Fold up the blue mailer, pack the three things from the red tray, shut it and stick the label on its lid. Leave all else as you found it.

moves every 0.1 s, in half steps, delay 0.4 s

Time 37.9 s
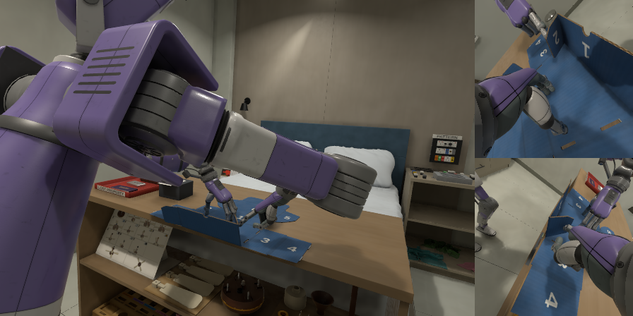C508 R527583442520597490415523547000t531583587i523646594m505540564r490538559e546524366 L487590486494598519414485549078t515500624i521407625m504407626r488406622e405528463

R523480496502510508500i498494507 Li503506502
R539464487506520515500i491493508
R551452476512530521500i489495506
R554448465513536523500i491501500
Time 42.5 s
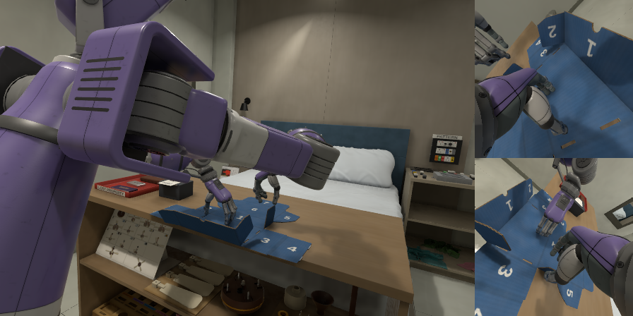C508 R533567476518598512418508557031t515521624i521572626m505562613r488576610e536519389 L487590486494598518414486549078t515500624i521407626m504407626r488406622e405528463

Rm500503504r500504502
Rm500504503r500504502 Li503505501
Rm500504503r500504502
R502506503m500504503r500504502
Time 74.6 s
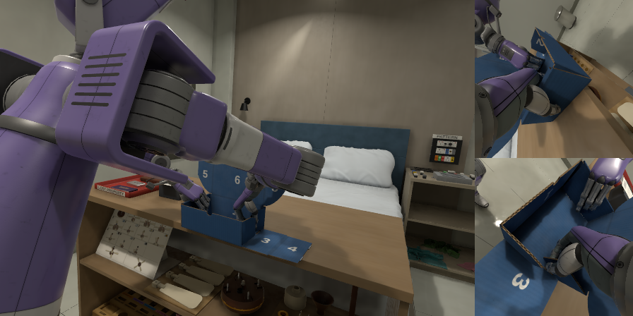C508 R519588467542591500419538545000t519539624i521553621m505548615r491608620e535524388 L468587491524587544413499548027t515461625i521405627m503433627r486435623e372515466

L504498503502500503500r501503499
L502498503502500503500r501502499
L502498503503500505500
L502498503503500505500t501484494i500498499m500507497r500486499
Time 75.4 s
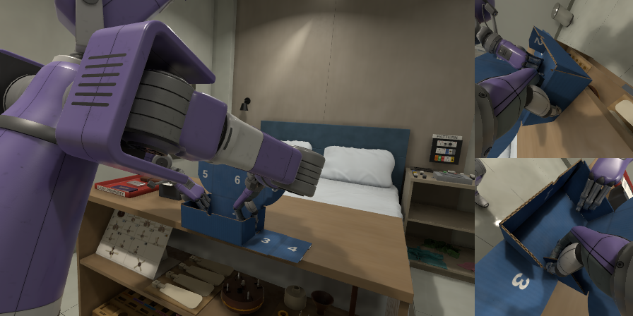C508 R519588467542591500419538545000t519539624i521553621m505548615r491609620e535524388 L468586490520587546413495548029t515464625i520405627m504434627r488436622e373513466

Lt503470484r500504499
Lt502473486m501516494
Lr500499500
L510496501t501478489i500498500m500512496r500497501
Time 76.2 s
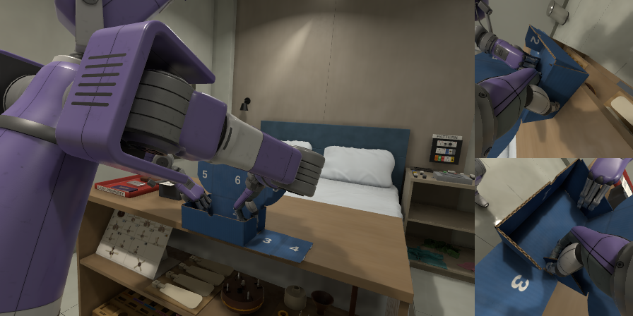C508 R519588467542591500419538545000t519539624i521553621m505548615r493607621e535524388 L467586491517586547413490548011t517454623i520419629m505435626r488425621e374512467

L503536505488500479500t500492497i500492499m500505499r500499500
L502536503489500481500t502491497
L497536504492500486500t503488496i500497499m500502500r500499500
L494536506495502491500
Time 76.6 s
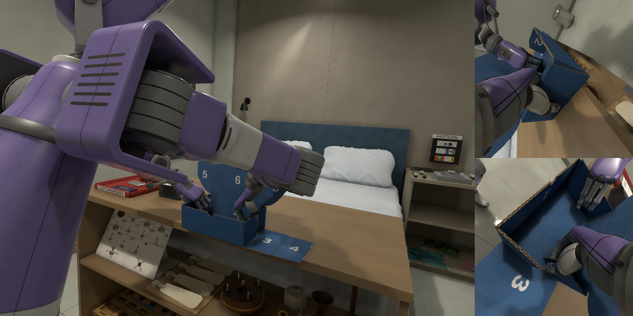C508 R519588467542591500419538545000t519539624i521553621m505548615r493607620e535524388 L468587490524587544412500548017t515456624i520412629m504437625r488423622e372515466

L494536506499504494500t504486496i500498500
hold
Lt504486496i500499500
L493536504493502495500
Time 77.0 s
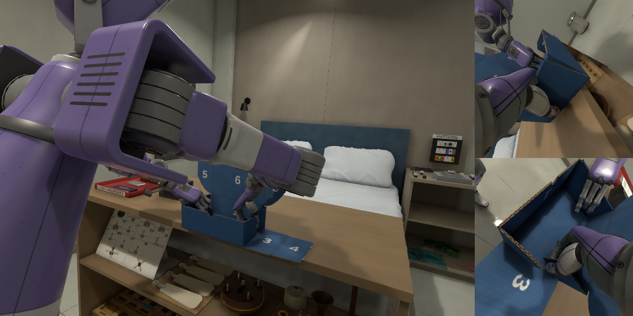C508 R519588466542591501419538545000t518539624i521553621m505548615r492609620e535524388 L469590490535586538412515546026t512463625i520404627m504440624r488423622e369523463

Lt502487496
Lm499500500
Lt501504500i500497499m500498500r500503500
Lt504506501
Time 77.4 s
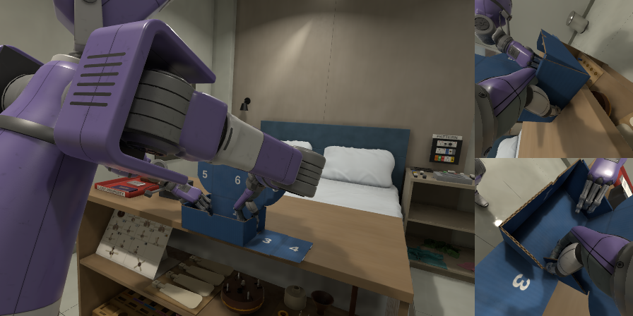C508 R519588466542591501419537545000t518539624i521553621m505548615r492609620e535524388 L469590491535585540413513548027t514463625i520402627m504440625r488423622e369522463

Lt504509501m501497500
Lt505509501i500498499m501496501r500503500
Lt501507501m501496502
Lt499504500m500496502r500503500
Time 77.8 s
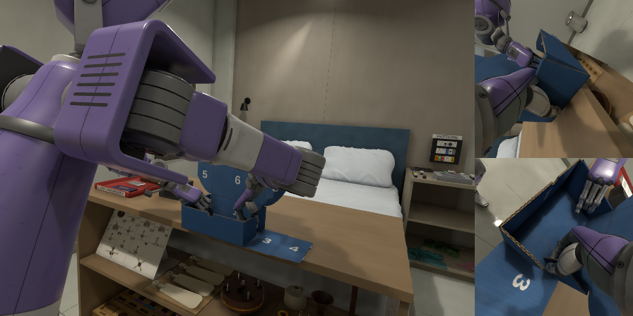C508 R519588466542591501419537545000t518539624i521553621m505548615r492608620e535524388 L469590490535585539413514547031t515466625i520402627m504439625r488425622e369522463

Lt497502499i500498499m500496501r500503500
Lt497501499m500496501r500503500
Lt499502499i500498499m500496501r500503500
Lt500504499i500498499m500496501
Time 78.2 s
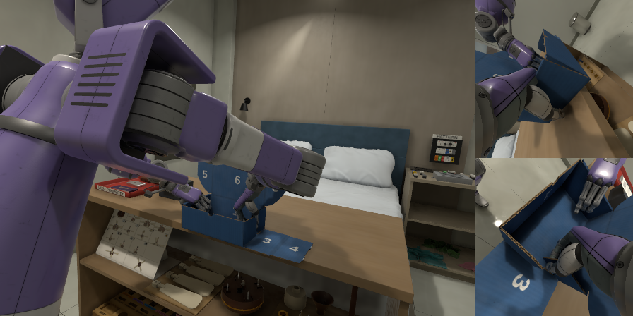C508 R519588466542591501419537545000t518539624i521553621m505548615r492608620e535524388 L469590490535586537413516546040t519474627i520404627m505434626r488428622e369524462

Lt500504500m500496501
Lt500505500i500498500m500496501
Lt499506500m500495501
L490528506501504497500t499510499i501490498m499485502
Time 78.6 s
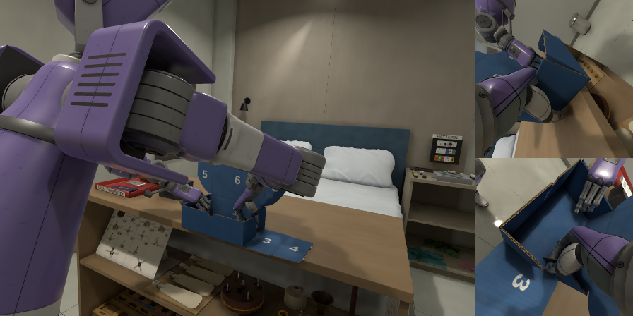C508 R519588466542591500419537545000t518539624i521553621m505548615r492608620e535524388 L469590490535586537413516546044t516477625i520407628m505429628r488432622e369524462

L490512503494502501500i501488496m499485501
L493490499485502506500i501491497m500485500e501480506
L497456495476498514500m500484499e506456515
L502428487467492519500m500484499e513444518
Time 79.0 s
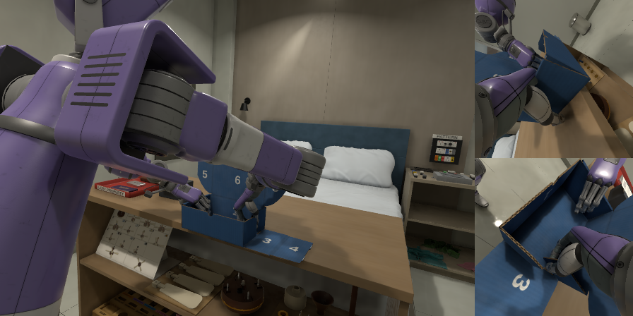C508 R519588466542591500419537545000t518539624i521553621m505548615r492608620e535524388 L469590490535586537413516546053t516482625i520405627m505423629r488432622e369524462

Rt498525489r492505500 L498420485465482524500m500484498e512432516
Rt497525489r491505500 L493426488465472524500m500484496e507432512
Rt495525488r491505500 L478442494471464518500m500485495
Rt494525488r491505499 L464458502478456510500m500485494
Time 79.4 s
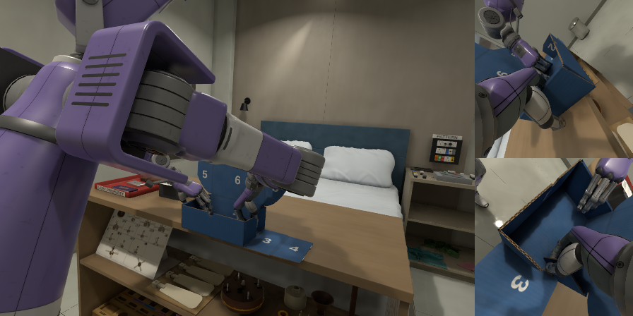C508 R519588467542591500419537545000t518539624i521553621m505548616r493606621e535524388 L468582488524595522409513540075t515489624i521399626m505399629r488432622e371514466

Rt493525488r491506499 L452476509488450500500m500485493
Rt492526487r491506499 L443490513496444493500m500486492
L443496513500442491500m500486491
L448496513499442489500m500487491
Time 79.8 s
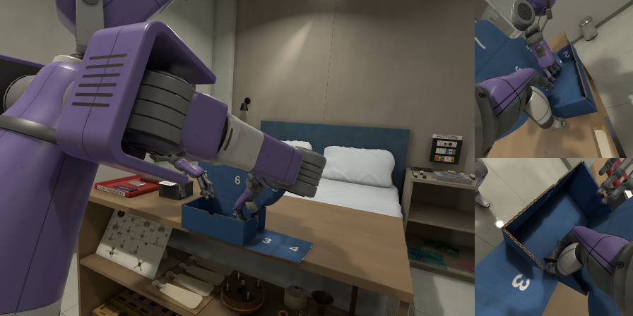C508 R519588466542591501418537544000t518539624i521553621m505548616r490608621e535524388 L462568485507600505401507513086t515489624i521398626m505379624r488432622e368502466

L452496518499442489500m500489491
L456496524499442489500m500492493
L470496533501448490500m500494496
L487496542501454490500m500497498
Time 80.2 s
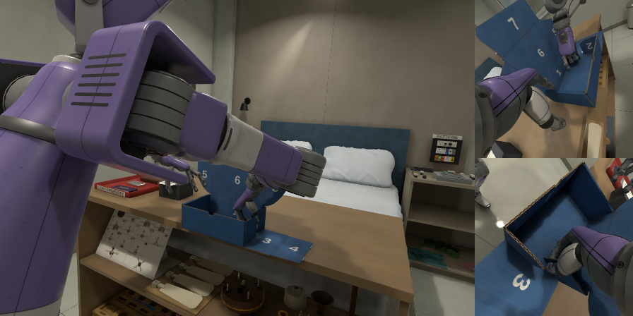C508 R519588466541591501418537543000t518539624i521553621m505548616r489608621e535524388 L450566487511599508405513471095t515489624i521398626m504360613r488432622e353499460

L512496550502472492500m500497498
L534498552503492494500m500496496e532500521
L536500535503502496500
L526500506502506499500
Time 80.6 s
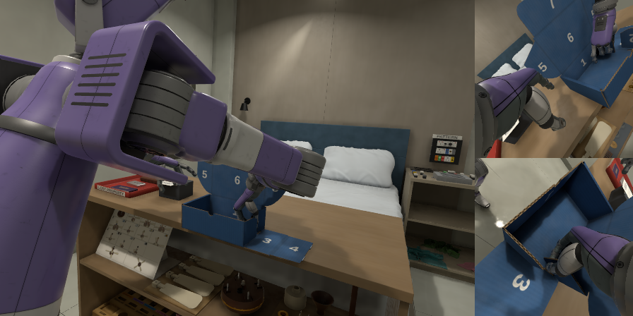C508 R519588466542591501418537544000t518539624i521553621m505548616r483612620e535524388 L443564492514598513423519439096t515489624i521398626m504351606r488432622e347502456

L512502480502502499500m500499499
L501504465500496500500m501499499
L500506452500494500500m505499500
L501508444500492500500m509500501
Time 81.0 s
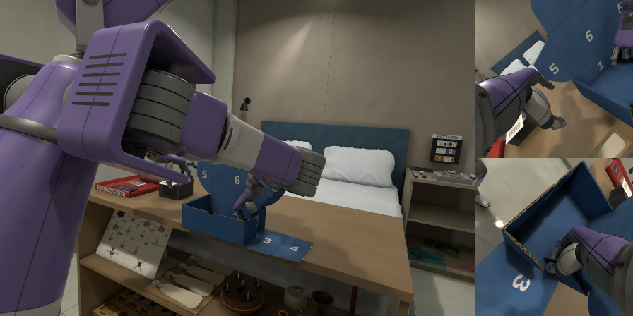C508 R519588467542591501419537544000t518539624i521553621m505548616r481613620e535524388 L449563500518597516427524435096t515489624i521398625m504347602r488432622e352503460

L509506442500494500500m512501501
L514504444m512502502
L519504453499510503500m512502501
L522500465499520503500m507501500e507492505
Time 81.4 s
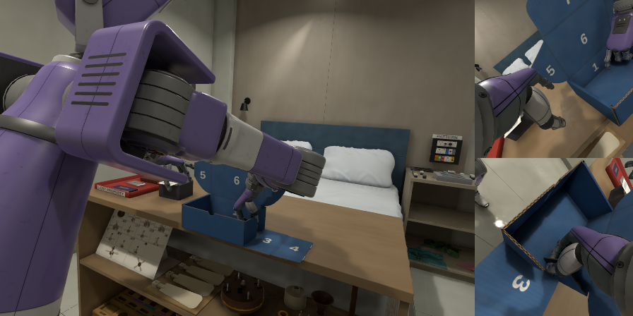C508 R519588467542591501419537545000t518539624i521553621m505548616r481613620e535524388 L448563492518597517431525432096t515489624i521398625m500346601r488432622e351505458

L522498483499534503500m501499498e502482503
L519494501499544503500m493497497
L510492517497548504500m489496495
L502488529498546505500m489495493e502450503
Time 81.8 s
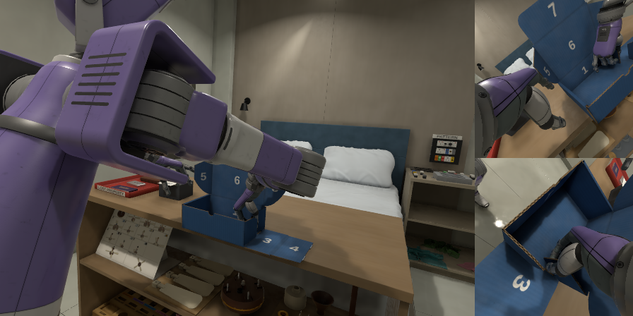C508 R519588467542591501419537545000t518539624i521553621m505548616r481614619e535524388 L452563480519597517429525434096t515489624i521398625m512349604r488432622e351506459

L502488533499542503500m494494493e514444508
L509490536499536503500m504495495e526456513
L513494539499530503500m512497497e526486513
L525496536499528503500m512499500e529510516
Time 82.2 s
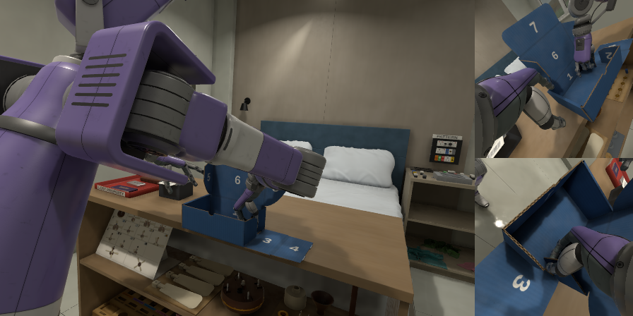C508 R519588467542591501419537545000t518539624i521553621m505548616r481613620e535524388 L453562482520597510413522457096t515489624i521398625m499347602r488432622e350502459

L538498531499522503500m512501501
L550502527500510504500m512503502
L556504521499498507500m509500499
L551508517498488508500m500499498
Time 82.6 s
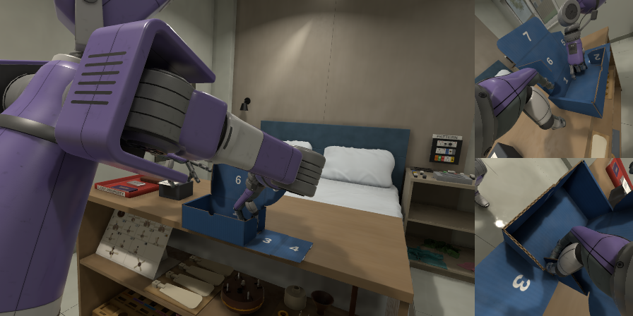C508 R519588467542591501419537545000t518539624i521553621m505548616r481614619e535524388 L455559489520598504404521480096t515489624i521398625m501345600r488432622e355494461

L546512516498482508500m488498497
L533510514498484505500m488498498
Rt499525488r509494502 L518510508m488498499
Rt498525488r509491503 L508506507499496503500m488501502
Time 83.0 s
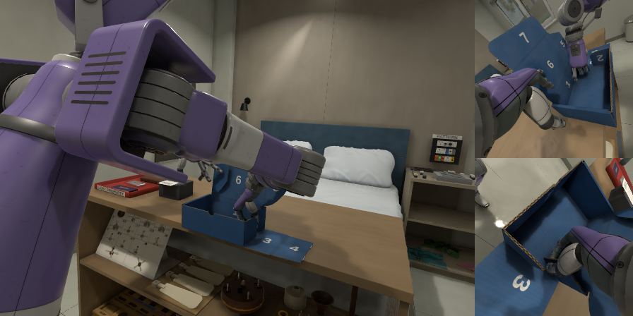C508 R519588467542591501419537545000t518538624i521553621m505548616r481614619e535524388 L465559494517598503403517484096t515489624i521398625m515347602r488432622e365496466

Rt497525488r509489503 Lm488501501
R506528494490500494500t496526488r509487504 L490498494m490502501e489488497
Rt495526488r509486504 L468492476m495502501e467482491
R509528491t493526487r509486503 L449488467m503499499e445484483
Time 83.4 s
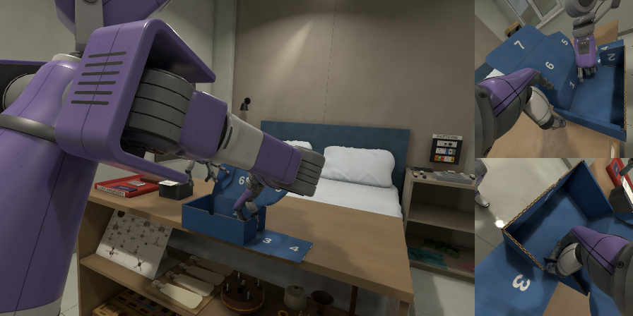C508 R519588467542591500419538545000t518538624i521552620m505548616r482613620e534524388 L471561495514599503404515476096t515489624i521398625m504346601r488432622e374493468

L434484459499498503500m511499499e428484474
L424488462498496505500m512499498
L416494469497494506500m512499498
Rt498525488r497506499 L410502470493492513500m504500499
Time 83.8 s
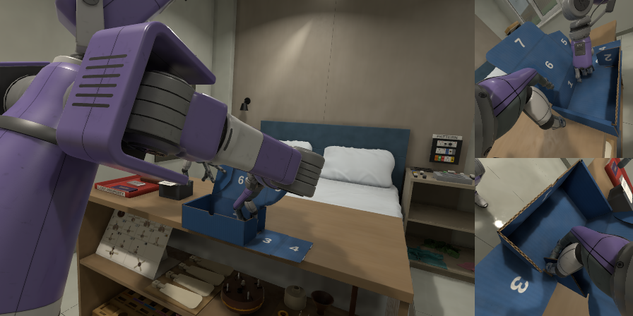C508 R519588467542591500419537546000t518538624i521553620m505547616r486608621e535524388 L465558491514599504404515475096t515489624i521398625m498347602r488432622e367490466

Rt497525488r495508499 L408500467494488517500m497500501
Rt496525488r493508498 L427502472493490516500m493501501
Rt495525488r493508498 L455502482494494510500m495500501
Rt494525487r493507498 L477502492497496506500
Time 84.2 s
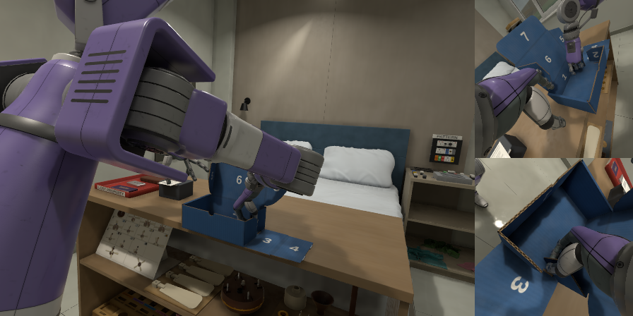C508 R519588467542591500419537545000t518538624i521553620m505548616r489604621e534524388 L449557484510599503405511472096t515489624i521398625m511346600r488432622e354489460

Rt493526487r494505499
L502502503499500503500m499501501
hold
Rt500524489r501501501 Lt500502500i500499500m499504504r500497500
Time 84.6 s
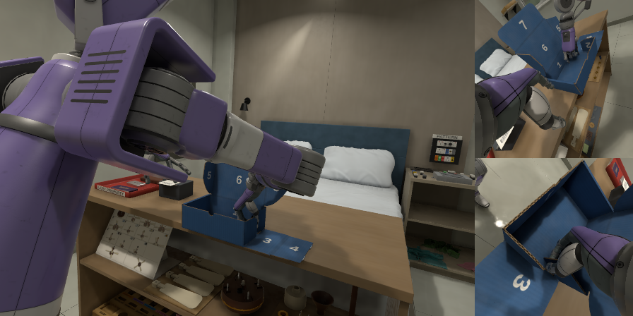C508 R519588466542591501419537544000t518538624i521553621m505548616r487607620e534524388 L435556479501600500406501465096t515489624i521398625m505346601r488432622e342491452

R505524497t499512496i500495498m500498499r500501500 L509502500i500504500m500552523r500483500
R505520497t499500500i500501500m500501500r500501500 L520502495499502503500i500510500m500558522
R504514495t499499500 L536500491497502506500i500512500
R504506495t499499499i500502500m500502500r499503500 L548500487496502509500i500511500
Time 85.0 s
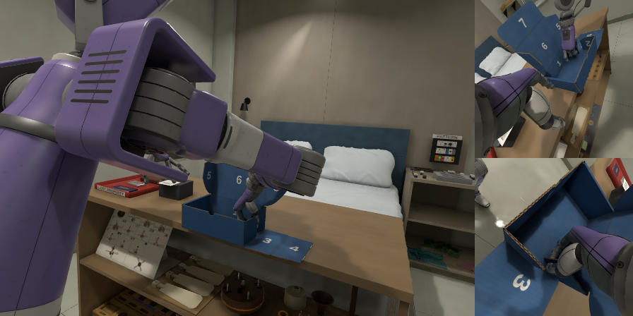C508 R519588466542591501418537544000t518538624i521553621m505548616r487607620e535524388 L434556479500600500406500465096t515489624i521397625m504348603r488431622e342491452

R505492497t499498499i500502500m500503500 L553500484496502509500i500504500m500508500
R503474498t500497500i500503501m500504501r500502500 L552498482498502508500i500504500m500510500
R500448500497502499500t498487501i500513503m500514506r501500501 L555498483498502508500t500496500i500500499m500499500r500498500e566476527
R501434497499506503500t498482501i500521504m500518507r501499501 L557502487498502508500t500488499i500504500m500498500
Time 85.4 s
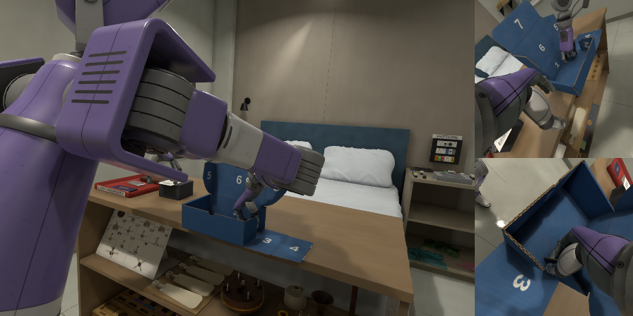C508 R519588466543590499419539544001t518536624i521554621m505549616r486608620e534523388 L441556476496600498406496466068t515491624i521411626m504405625r488415622e349488457

R506428490501516511500t498479501i500525503m499522507r501498501 L569506491498504508500t500501500i500502500m500504500r500501500
R512430484505530520500t499480500i500524501m499522504r501498501 L578510500498504508500t500496500i500505500m500506500r500501500
R517444470506542527500t499481500i500519500m499524502 L586522507498504508500t500506500i500501500m500506500
R523456455508548527500t500486499i500514500m500519500e539490427 L593532514497506506500t500504500i500499500e608510517
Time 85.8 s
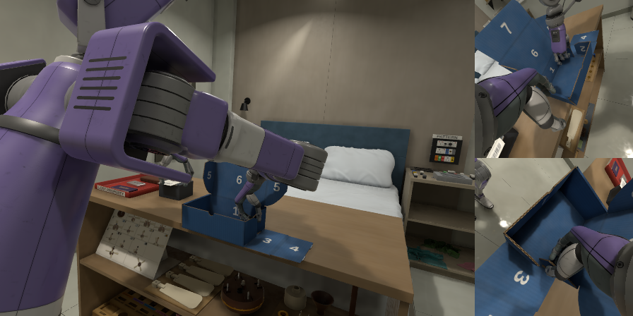C508 R520579465543590496420540545025t516525624i521568624m505563621r487609621e537520388 L453556473489599496406489468061t515487624i521414625m504408625r488414622e363484463

R530474439508552526500t500492500i500506500m500511500r500499500e542492408 L585546516498506505500e603522511
R535492428507552521500i500501500 L568560515500504504500i500499500e585532505
R534510414507554517500 L545578511499502503500
R533520408508556514500 L527592508
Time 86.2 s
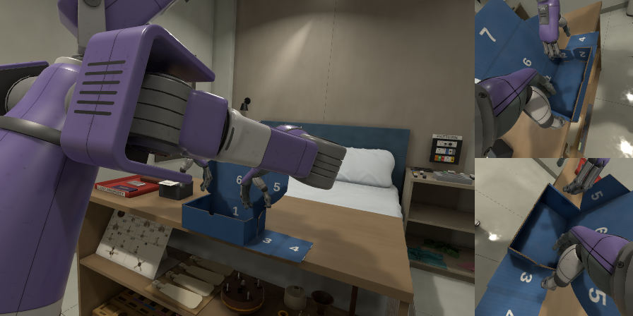C508 R523566459525597491431524568077t515501625i521595625m504591625r488607622e544517377 L471560474483598494406482472058t515489624i521417625m504415625r488415622e385484468

R525538401510556513500 L512598505
R512552399513554511500 L504586503e524548498
R498562402517550509500 L498568501
R489564415518544508500 L498544501
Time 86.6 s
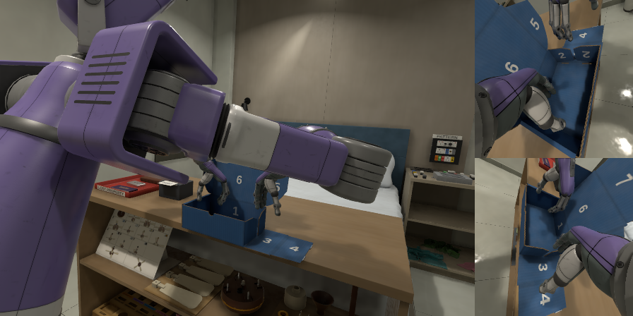C508 R529566443509599491458512590083t515498625i521596625m504595625r488607622e550516359 L482573476480598494406479474060t515490624i521416625m504416625r488415622e399490469

R486564425520540507500 L498530501
R487560441522532506500 L495526498m500498500
R490556450521526504500 L493526499i500496501
R493552456519524505500 L490526499i500494501m500496501
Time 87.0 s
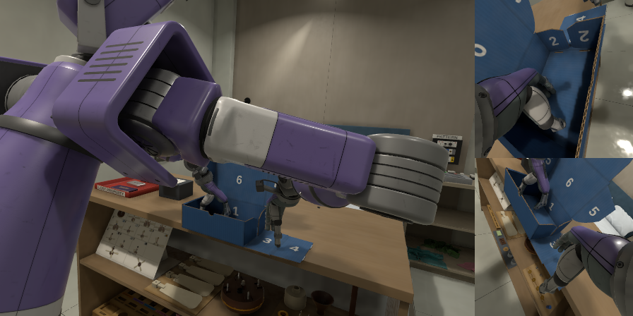C508 R530577422500600501495499600083t515498625i521596625m504595625r488607622e550514330 L483590477480598494406480473059t515491624i521417625m504416625r488415622e404501469

R495548462523518503500e485514469 L490526499i500493501m499495501
R498544469526512501500 Li500491501m499494501
R498550464528510500500 Li500490501
R498548469528508500500e479536475 Li500489501m499493501
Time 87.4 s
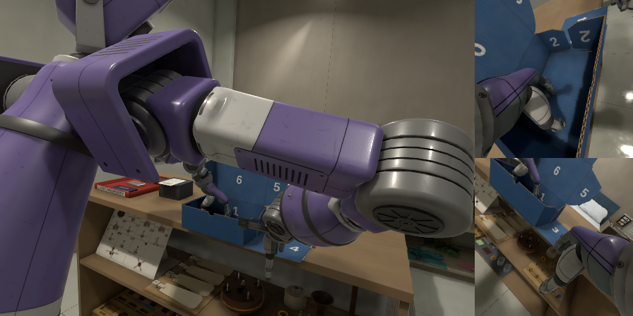C508 R527590410498599517519484597083t515498625i521596625m504595625r488607622e547511317 L484590477483598495405483473056t515491624i521421625m504419624r488415622e404503468

R501546474531504501500 Li500488501m500493502
R499540478526502501500 Li500487501m500493502
R497522490514500501500 Lm500493502
R500506500 Li500486500
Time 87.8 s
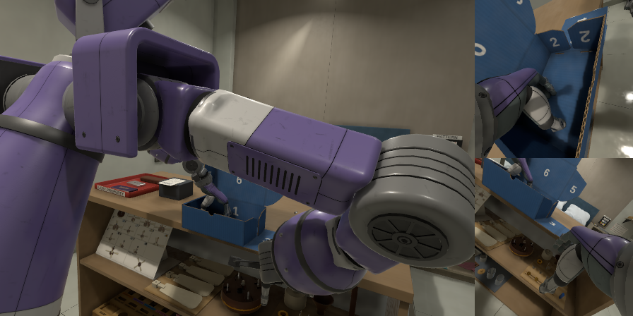C508 R526599402499593536528466590083t515498625i521596625m504595625r488607622e544514311 L484590477484599495405483473057t515491624i521420625m504418624r488415622e404503469

R502502503500500500500 Li500485500m500493502
Rr500499500 Li500484499m500492501
Rt500510500i500499501m500512499r498513495 Li500483499
Rt500513500m500515498r497514494
